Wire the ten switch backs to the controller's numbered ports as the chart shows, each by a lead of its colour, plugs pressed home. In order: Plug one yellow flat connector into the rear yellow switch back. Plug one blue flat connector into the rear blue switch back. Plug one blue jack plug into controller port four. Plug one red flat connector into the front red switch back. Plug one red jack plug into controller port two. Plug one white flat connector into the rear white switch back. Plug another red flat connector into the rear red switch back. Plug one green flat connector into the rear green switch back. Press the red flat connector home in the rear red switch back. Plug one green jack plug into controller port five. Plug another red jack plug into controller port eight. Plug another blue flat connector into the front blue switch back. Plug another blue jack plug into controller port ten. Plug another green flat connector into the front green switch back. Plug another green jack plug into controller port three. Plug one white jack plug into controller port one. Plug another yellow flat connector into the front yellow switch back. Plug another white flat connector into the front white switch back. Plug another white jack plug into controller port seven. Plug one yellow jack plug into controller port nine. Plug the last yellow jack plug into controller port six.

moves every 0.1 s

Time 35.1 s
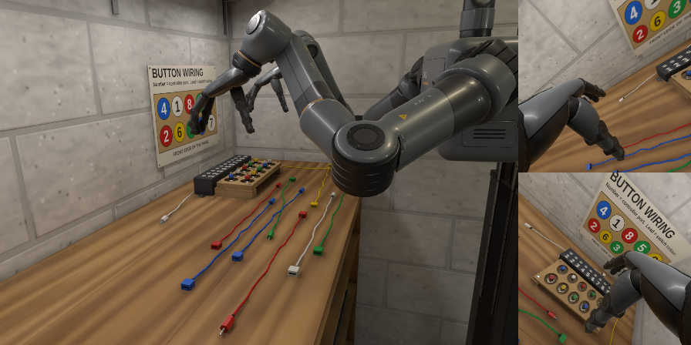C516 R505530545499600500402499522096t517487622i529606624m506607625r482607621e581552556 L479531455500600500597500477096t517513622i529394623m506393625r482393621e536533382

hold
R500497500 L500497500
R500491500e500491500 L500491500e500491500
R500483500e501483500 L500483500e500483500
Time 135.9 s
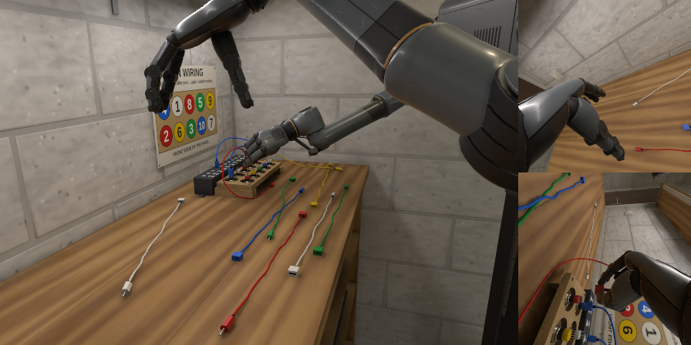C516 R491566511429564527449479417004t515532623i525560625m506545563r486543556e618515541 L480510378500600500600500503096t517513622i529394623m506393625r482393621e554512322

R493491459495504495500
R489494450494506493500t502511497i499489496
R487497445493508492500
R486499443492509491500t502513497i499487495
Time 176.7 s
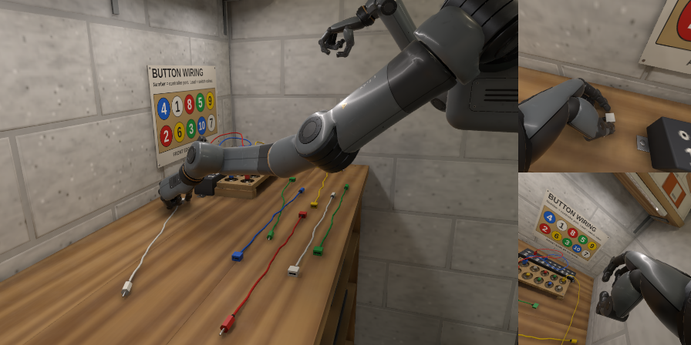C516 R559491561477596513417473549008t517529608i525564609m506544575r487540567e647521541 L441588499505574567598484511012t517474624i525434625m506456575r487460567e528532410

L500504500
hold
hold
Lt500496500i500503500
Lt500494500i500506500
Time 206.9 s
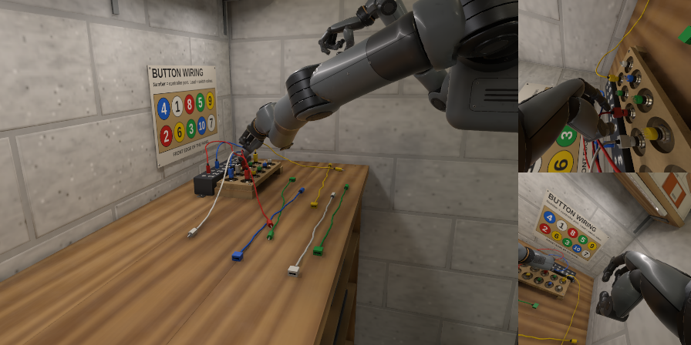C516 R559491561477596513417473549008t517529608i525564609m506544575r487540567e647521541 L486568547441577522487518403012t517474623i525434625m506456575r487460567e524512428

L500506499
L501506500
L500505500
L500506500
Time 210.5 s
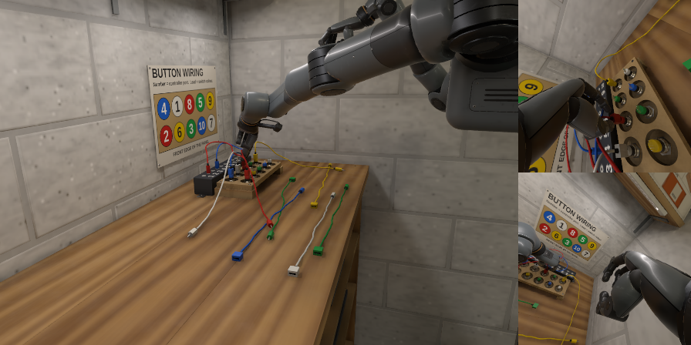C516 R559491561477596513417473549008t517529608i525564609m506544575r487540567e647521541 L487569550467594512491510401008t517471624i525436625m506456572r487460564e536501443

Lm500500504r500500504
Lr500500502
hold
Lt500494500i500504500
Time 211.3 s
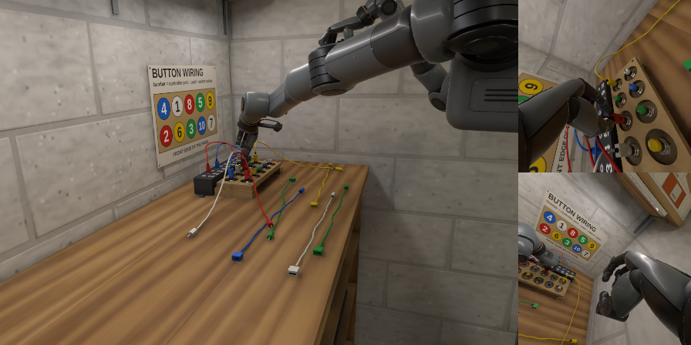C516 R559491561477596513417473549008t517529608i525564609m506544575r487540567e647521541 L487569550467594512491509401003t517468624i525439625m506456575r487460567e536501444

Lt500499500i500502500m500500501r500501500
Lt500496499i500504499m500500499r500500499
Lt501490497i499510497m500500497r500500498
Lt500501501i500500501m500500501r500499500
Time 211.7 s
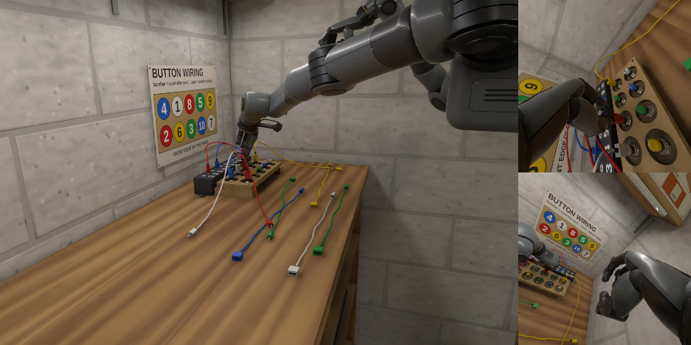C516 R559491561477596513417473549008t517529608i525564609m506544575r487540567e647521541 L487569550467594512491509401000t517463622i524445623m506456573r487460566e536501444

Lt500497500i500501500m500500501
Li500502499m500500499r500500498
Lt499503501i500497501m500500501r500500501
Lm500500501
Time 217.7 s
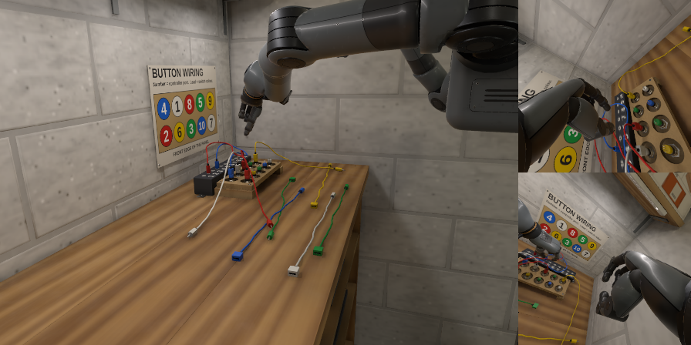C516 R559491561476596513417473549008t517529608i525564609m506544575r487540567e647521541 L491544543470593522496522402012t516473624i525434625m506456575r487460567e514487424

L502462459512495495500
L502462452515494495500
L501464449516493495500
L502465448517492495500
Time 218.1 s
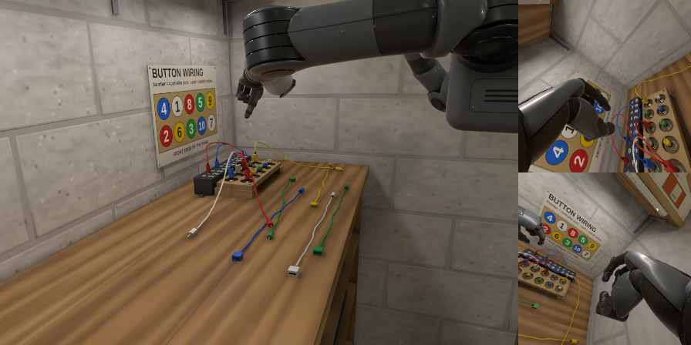C516 R559491560476596513417473549008t517529608i525564609m506544575r487540567e647521541 L491526523473588540508543410012t516473624i525434625m506456575r487460567e505491396

L502465448517492496500
L502465448517493497500
L502466448518493498500
L502466448518492498500
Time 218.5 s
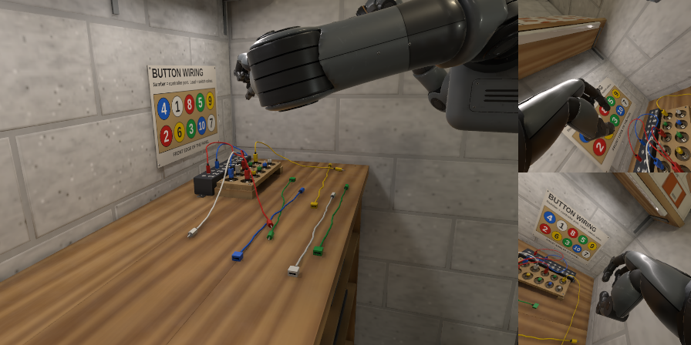C516 R559491561476596513417473549008t517529608i525564609m506544575r487540567e647521541 L492510501471576558520565426012t516473624i525434625m506456575r487460567e508501369

L501466448517492499500
L501466448516493500500
L502467449514494501500e528506453
L501468452511495501500
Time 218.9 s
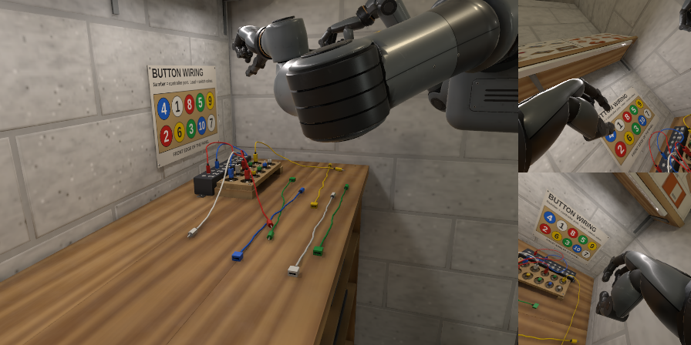C516 R559491561476596513417473549008t517529608i525564609m506544575r487540567e647521541 L493494479464561571526579445012t516473624i525434625m506456575r487460567e519506347

L500471458507497501500
L500477466504498500500
L500485477501499500500
L499491487
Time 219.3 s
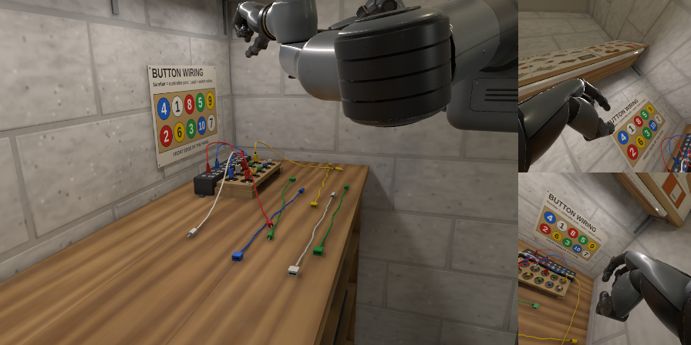C516 R559491560476596513417473549008t517529608i525564609m506544575r487540567e647521541 L494485467462557573526582449012t516473624i525434625m506456575r487460567e528501334

hold
L499500499
hold
L499500499
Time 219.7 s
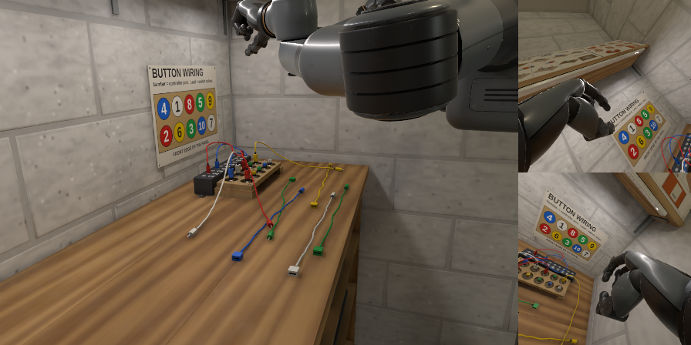C516 R559491561477596513417473549008t517529608i525564609m506544575r487540567e647521541 L493485466462557573527582449012t516473624i525434625m506456575r487460567e529499333

B500500502
B500500513
L500500500 B500500528
R499500499 L499500499 B500500538
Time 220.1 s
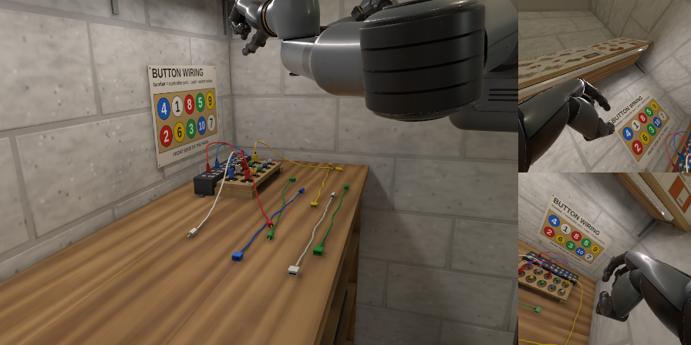C516 R552491557476596512415473545008t517529608i525564609m506544575r487540567e643521542 L491484460458557570529582450012t516473624i525434625m506456575r487460567e532499329

L499500497 B500500532
B500500515
L501500501
hold
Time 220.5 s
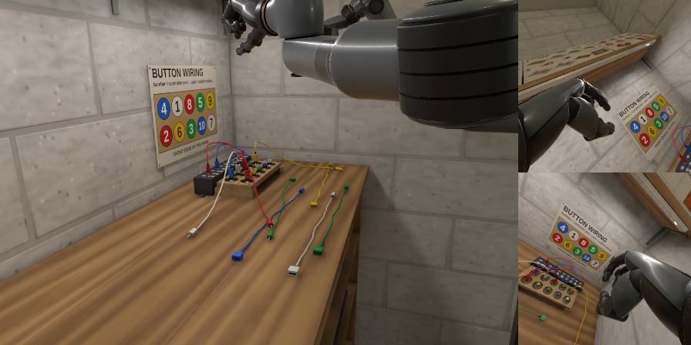C516 R545491553475596511413473541008t517529608i525564609m506544575r487540567e635521543 L489485453455557569531582452012t516473624i525434625m506456575r487460567e538499324

hold
hold
L499500498
hold
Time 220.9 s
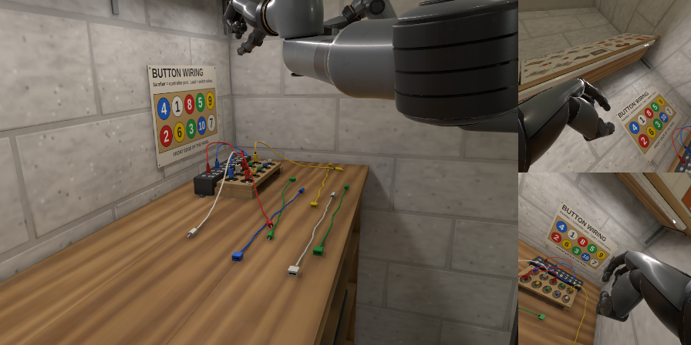C516 R546491554475596511413473541008t517529608i525564609m506544575r487540567e636521543 L490485454455557569531582452012t516473624i525434625m506456575r487460567e537499324

hold
hold
Ri500500501
Rt500497504i500505507
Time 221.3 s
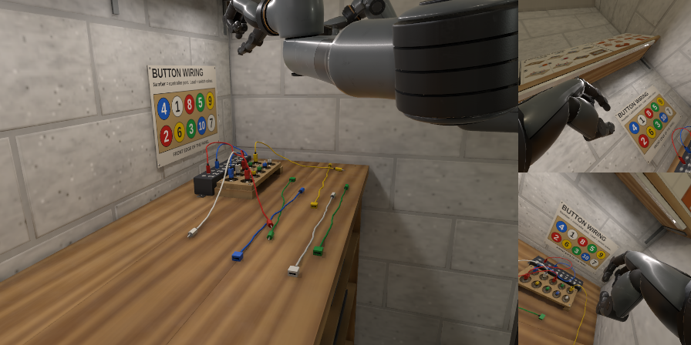C516 R546491554475596511413473541008t517529608i526564610m506544575r487540567e636521543 L490485454455557569531582452012t516473624i525434625m506456575r487460567e537499324

Rt499485513i501518515
Rt500473516i503532514
Rt501468510i503533506
Rt501474502i502519500
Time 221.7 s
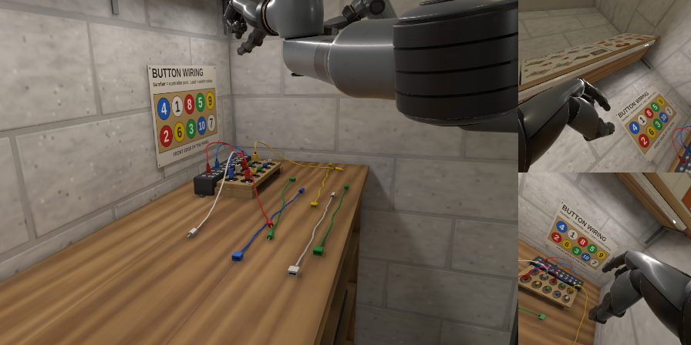C516 R546491554475596511413473541058t517498624i529601625m506544575r487540567e636521543 L490485454455557569531582452012t516473624i525434625m506456575r487460567e537499324

Ri501509498
Rt500493498i500503499
hold
hold
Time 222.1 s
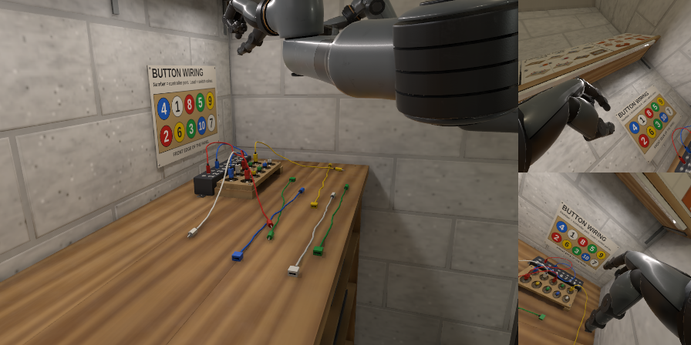C516 R546491554475596511413473541070t517488622i529605624m506544575r487540567e636521543 L490485453455557569531582452012t516473624i525434625m506456575r487460567e537499324

R497503496499501500500t500508501i499494501
R493508491497501500500t500514502i499488502
R487515483495502500500t500517501i499485501
R481521476493503499500t500513500i499488500
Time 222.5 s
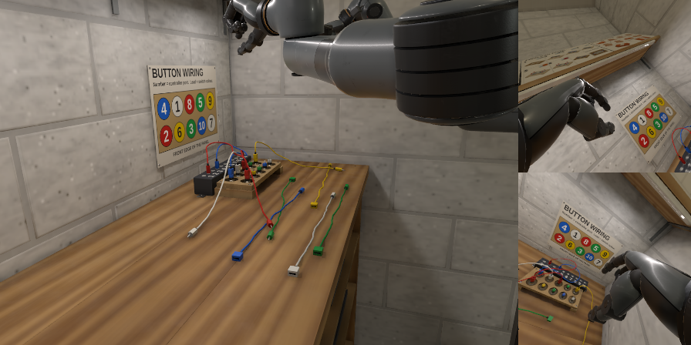C516 R542496548476597506414476545048t517503624i528591625m506544575r487540567e635522542 L490485454455557569531582452012t516473624i525434625m506456575r487460567e537499324

R475528468491504499500t500512500i499490500
R473533463489505500500t500513500i499489500
R473535460489505500500t500515500i499489500
R474536458489504500500i499489500
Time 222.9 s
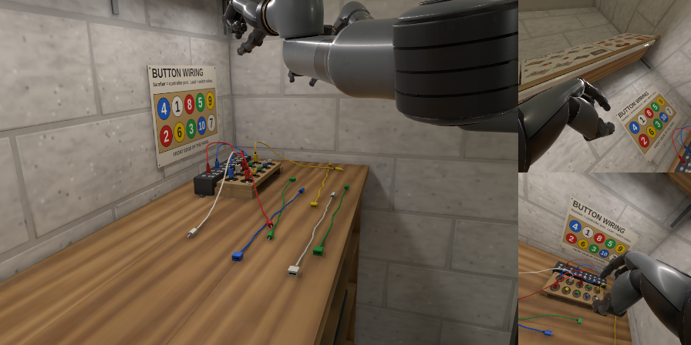C516 R531510532477597493417485554025t517519624i526577625m506544575r487540567e629527540 L490485454455557569531582452012t516473624i525434625m506456575r487460567e537499324

R477536457489503500500t500507500i499488500
R480537456489502500500t500506500i500494500
R484537455490501500500t500501500i500494500
R488536454491500500500t500503500
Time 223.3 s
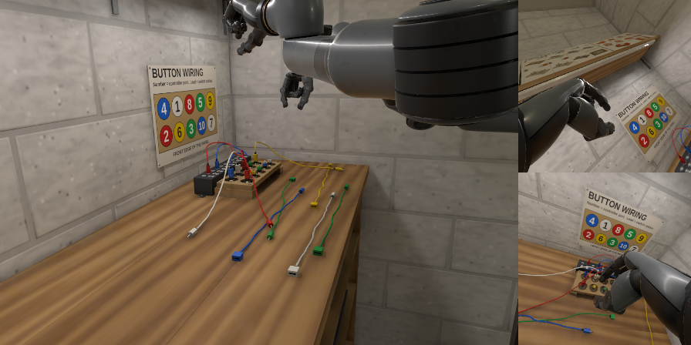C516 R523526511477595478419494558014t517525624i525568625m506544575r487540567e624534533 L490485454455557569531582452012t516473624i525434625m506456575r487460567e537499324

R493536452490500501500t500503499i499492498m500500499
R498536452490499501500t500501500i500499500m500501500
R503535451490498501500i500501500m500500501
R507534450490498501500m500500501
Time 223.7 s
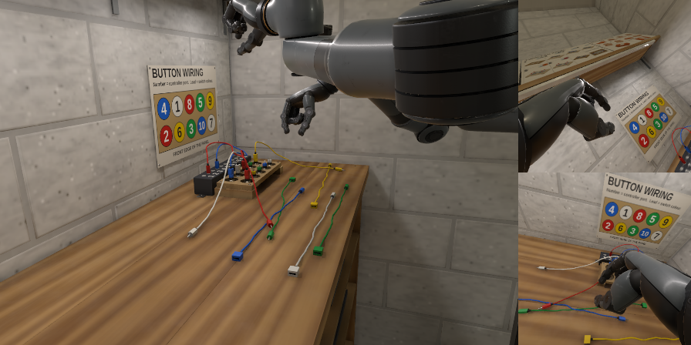C516 R522541490477590464418501557012t517526623i525566625m506544575r487540567e626543524 L490485454455557569531582452012t516473624i525434625m506456575r487460567e537499324

R510533451490497501500
R512533451489496501500
R513533451489495500500t500501500
R513533451489494501500
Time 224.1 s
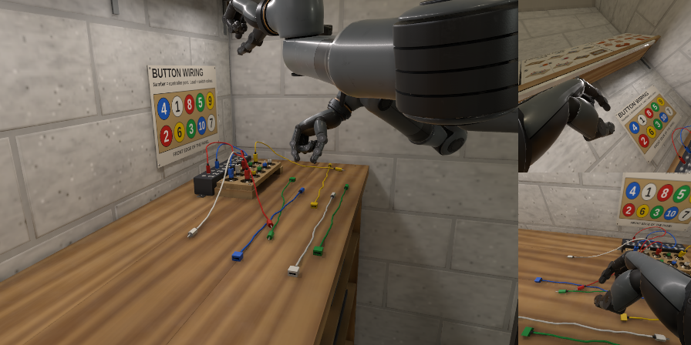C516 R528555467479583449414509551012t517526624i525566625m506544575r487540567e634549514 L490485453455557569531582452012t516473624i525434625m506456575r487460567e537499324

R512534452489494501500
R510532453490494501500
R508530456492495500500
R506528459494497500500
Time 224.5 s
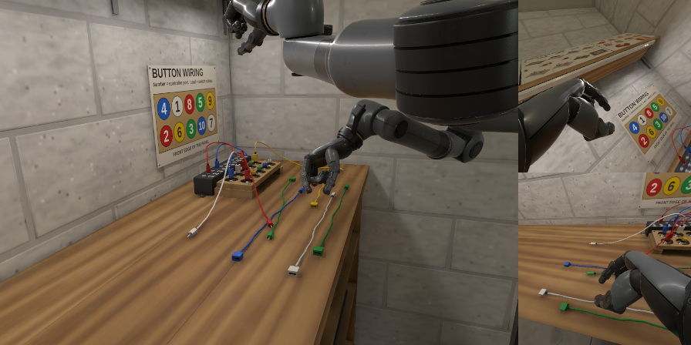C516 R532568447483575436411515542012t517527624i525566625m506544575r487540567e642553505 L490485454455557569531582452012t516473624i525434625m506456575r487460567e537499324

R504526463496499500500e503506481
R502524466
R501520471
R501516476
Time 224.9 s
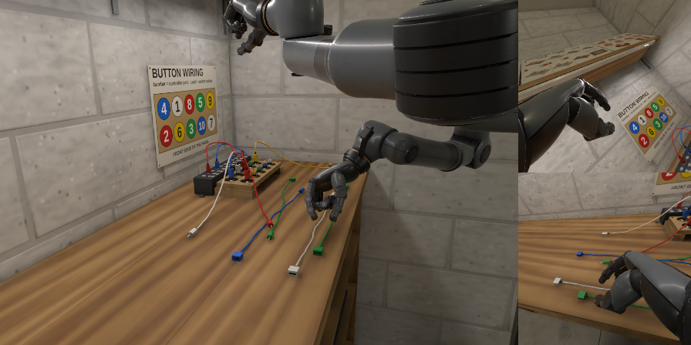C516 R533578432483574434410516541012t517527624i525566625m506544575r487540567e642556496 L490485453455557569531582452012t516473624i525434625m506456575r487460567e537499324

R501511484
R501507490
R500503496
R500501499
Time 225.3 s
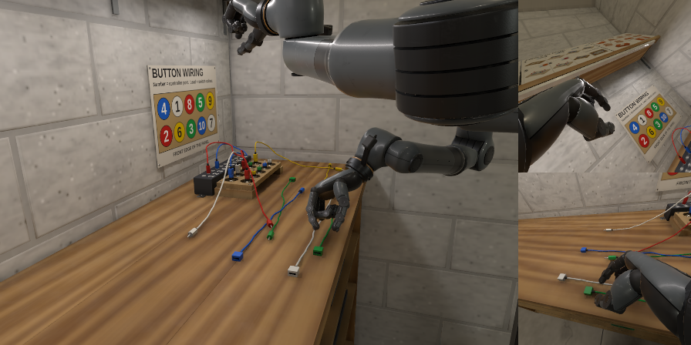C516 R533580429483574434410516541012t517527624i525566625m506544575r487540567e642557492 L490485454455557569531582452012t516473624i525434625m506456575r487460567e537499324

hold
hold
R499502497
R497504494500501500500
R494507489500503500500
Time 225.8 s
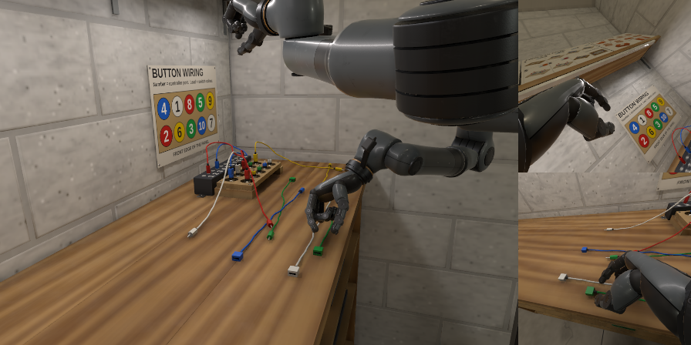C516 R532581427482574435411516542012t517527624i525566625m506544575r487540567e642557491 L490485454455557569531582452012t516473624i525434625m506456575r487460567e537499324

R492510486500504500500
R492512485500504500500
R493512488500504500500e492501493
R496511493e492500503
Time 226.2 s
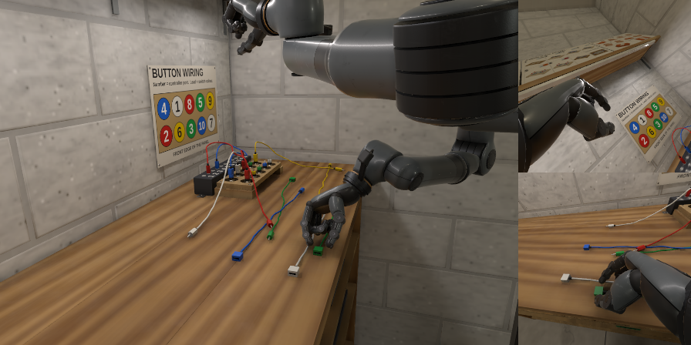C516 R529586421479574436413516547012t517527624i525566625m506544575r487540567e639558485 L490484453455557569531582452012t516473624i525434625m506456575r487460567e537499324

R499510498e494500507
R500508500e498500504
R500504500e500500501
R500503500
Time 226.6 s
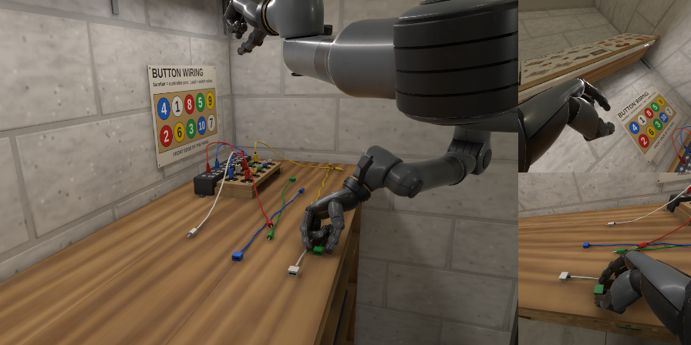C516 R529589421478573436413516547011t517527624i525565625m506544575r487540567e637558487 L490484454455557569531582452012t516473624i525434625m506456575r487460567e537499324

hold
hold
Ri500502501
Rt500503500i500499501
Rt500505500i500496500
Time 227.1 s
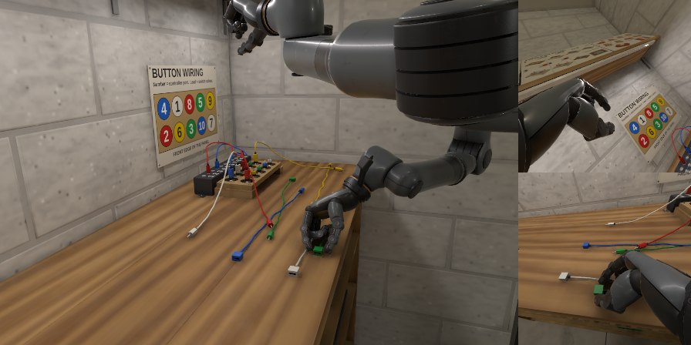C516 R529589421478573436413515547010t517527624i525565625m506544575r487540567e637558487 L490485454455557569531582452012t516473624i525434625m506456575r487460567e537499324

Rt500505500i500495500
Rt500505500i500494500
Rt500505500i500497500
Rt500508498i499492497m500500499r500500499
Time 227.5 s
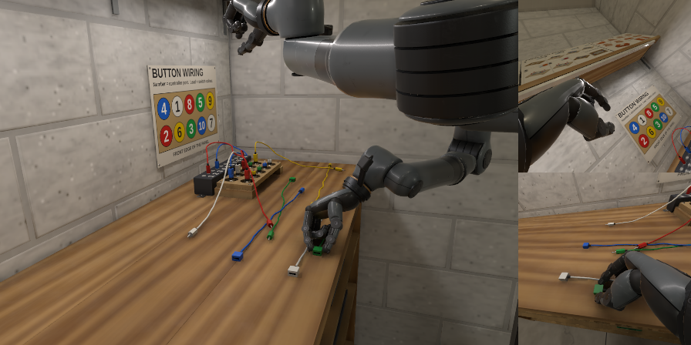C516 R529589421478573436413516547005t517531624i525562626m506544575r487540567e637558487 L490485454455557569531582452012t516473624i525434625m506456575r487460567e537499324

Rt501516494i499484493m500500497r500500497
Rt502523491i498478490
Rm500500497r500500497
Rm500500497r500500497
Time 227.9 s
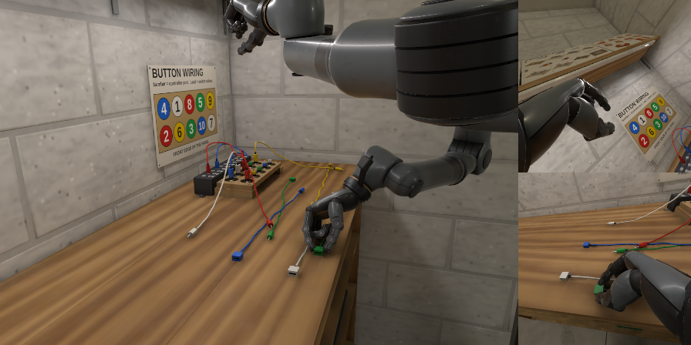C516 R529589421479573435413516547003t517532623i525559624m506544572r487540563e637558487 L490484453455557569531582452012t516473624i525434625m506456575r487460567e537499324

R500503501m500500497r500500497
Rm500500497r500500497
hold
Rm500500497r500501497
hold
Rm500500497r500501498
hold
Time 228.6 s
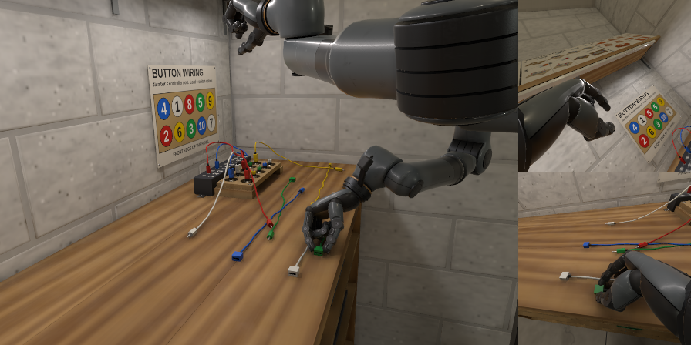C516 R529589421479573435413516547003t517532623i525559624m506544566r487542557e637558487 L490484453455557569531582452012t516473624i525434625m506456575r487460567e537499324

Rm500501497r500501499
hold
hold
R500500501
R500496501
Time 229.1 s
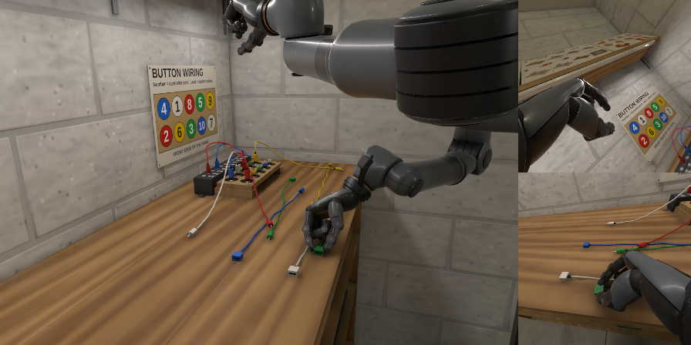C516 R529589421479573435413516547003t516532623i525559624m506545563r486542557e637558487 L490485453455557569531582452012t516473624i525434625m506456575r487460567e537499324

R499487503501500500500
R497478506502499501500t504518494i499482493r500501500
R494470513506496502500t504511497i499489496e487498514
R490464521509494503500t504509498i499491497e479497522
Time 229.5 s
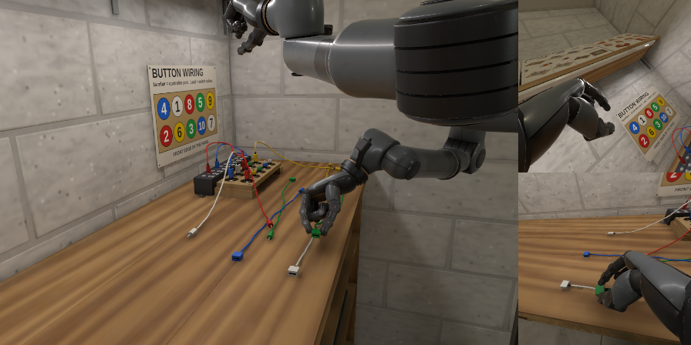C516 R527578425479577440411511545003t514533623i525560625m506545563r486543557e635558489 L490484453455557569531582452012t516473624i525434625m506456575r487460567e537499324

R485459530511492504500t504510497i499489496e474495527
R482457536513490505500t503510498i499491497e471491531
R481456539515489506500e470487534
R481457540516489506500e471484534
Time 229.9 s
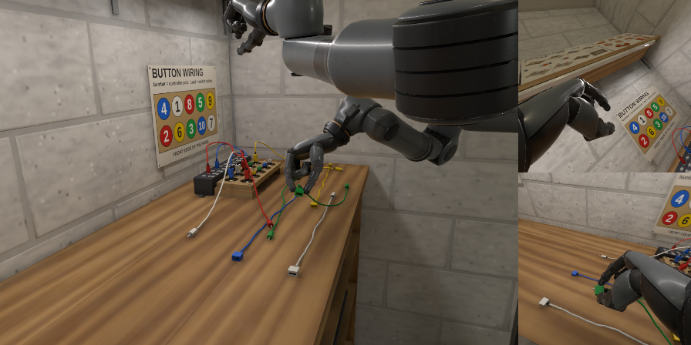C516 R519560441480586454405496532004t514532623i525560625m506545563r486543557e623554503 L490485454455557569531582452012t516473624i525434625m506456575r487460567e537499324

R481459541515489507500e474481535
R482461542515489507500
R485468546517487506500
R488477550518486505500t503511497i499489497
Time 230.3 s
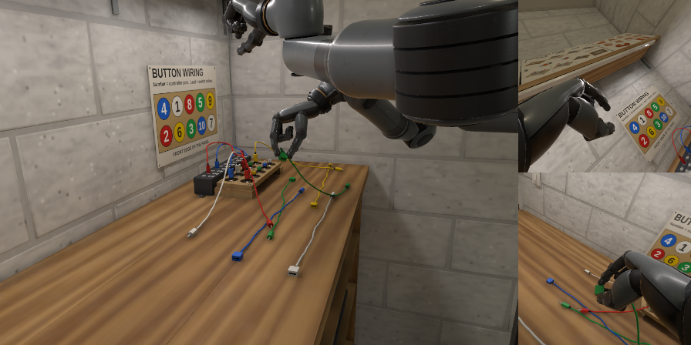C516 R513547458478593469403482515004t514532623i525560625m506545563r486543557e614545518 L490485453455557569531582452012t516473624i525434625m506456575r487460567e537499324

R492486554520486505500t503510497i499490497
R495494557521485505500t503512496i499488495
R497499559521484506500t503514495i499486494e521466538
R498501560521484508500t504517495i499484494e527465534
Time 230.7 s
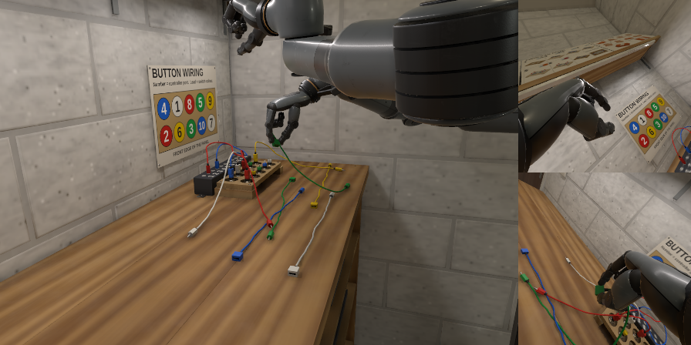C516 R509544487473596497405473482003t514533623i525559625m506545563r486543557e619531535 L490485453455557569531582452012t516473624i525434625m506456575r487460567e537499324

R498502560521484509500t504519494i498483493
R498503561520484511500t505520493i499480492
R499504560519484513500t505521493i498479491
R499507559517484513500
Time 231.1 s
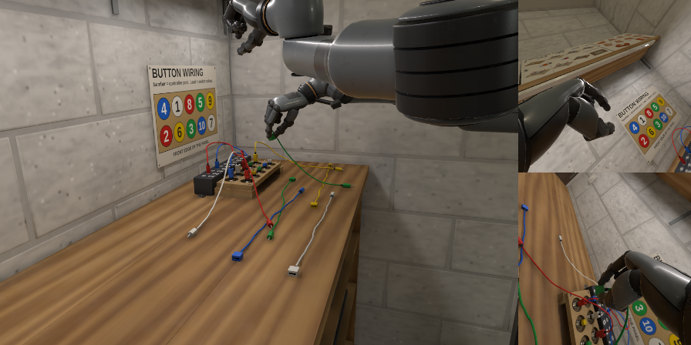C516 R508545511458590514416468455002t513534623i525559625m506545563r486543557e632517545 L490485454455557569531582452012t516473624i525434625m506456575r487460567e537499324

R498510555516485512500
R497515550514487510500
R496520544513489508500
R495524540512491507500t507517494i499482492
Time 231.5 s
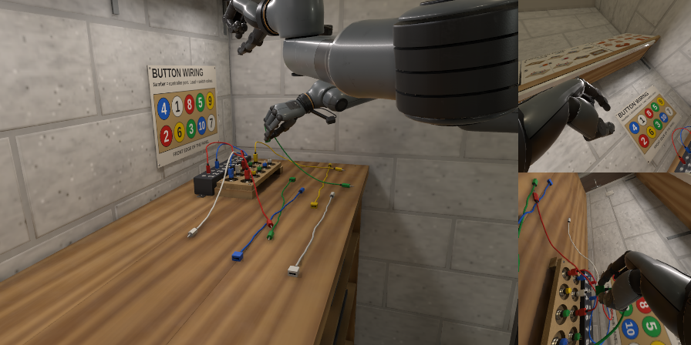C516 R506552536440577523434469432002t512534623i525559625m506545563r486543557e637503550 L490485454455557569531582452012t516473624i525434625m506456575r487460567e537499324

R494526535511492506500t506511497i499489496
R495525535511493505500t506508498i499491497e475466506
R494523535510494505500t505510497i499490496e473478503
R493524533509493504500t504510498i499490497e473494500
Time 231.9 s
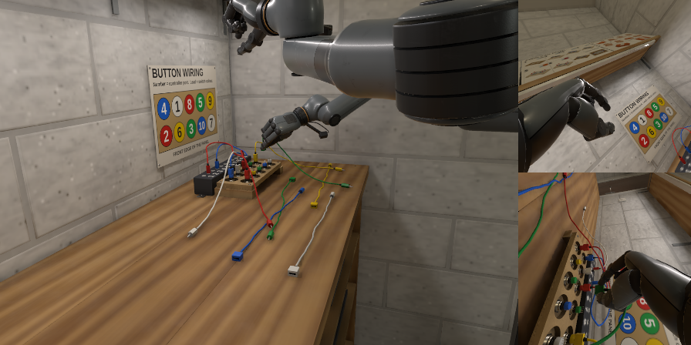C516 R504561550432568528443475422004t515532623i525560625m506545563r486543557e627491552 L490484453455557569531582452012t516473624i525434625m506456575r487460567e537499324

R489522527507494504500e472504498
R484516522505496503500e473507496
R481509515
R481505509
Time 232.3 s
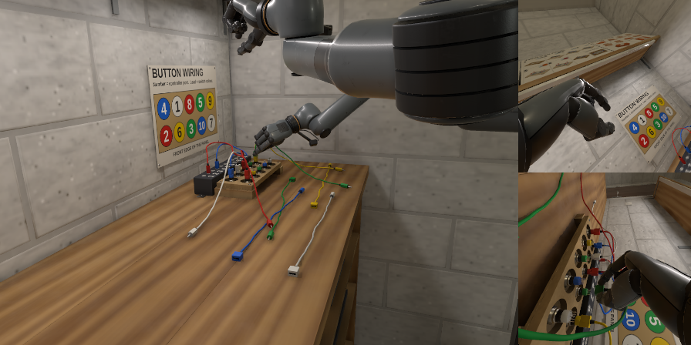C516 R497568560428563528449479417004t515532624i525560625m506545563r486543557e615493551 L490485454455557569531582452012t516473624i525434625m506456575r487460567e537499324

R486502505t502510497i499490496
R492501503501500500500
R496500502
hold
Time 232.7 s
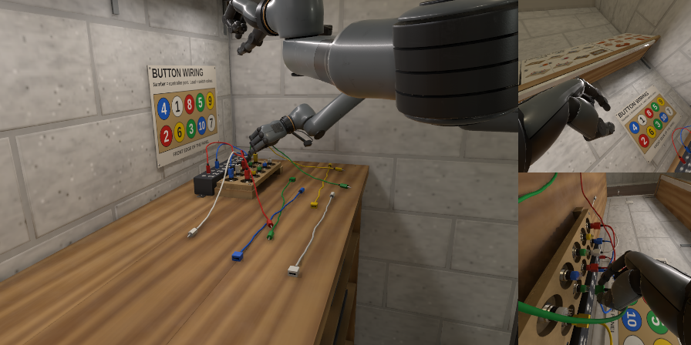C516 R493569562428563528449479416004t514532623i525560625m506545563r486543557e610494550 L490485454455557569531582452012t516473624i525434625m506456575r487460567e537499324

R500500500
hold
hold
R500502499497501501500
R500505499495502503500
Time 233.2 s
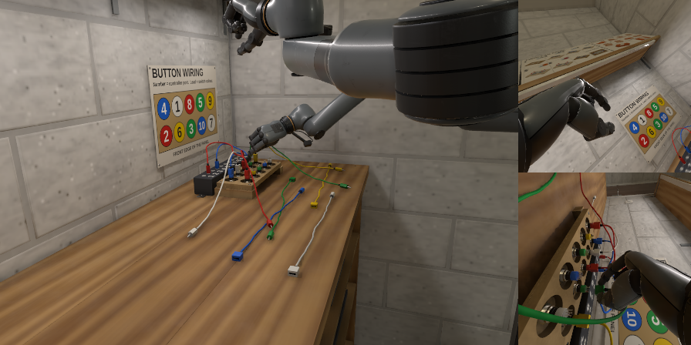C516 R493569561428563528449478417004t514532623i525560625m506545563r486543557e610495550 L490485453455557569531582452012t516473624i525434625m506456575r487460567e537499324

R500507499495503503500
R500506499495503503500
R500504499
R501504500498500501500
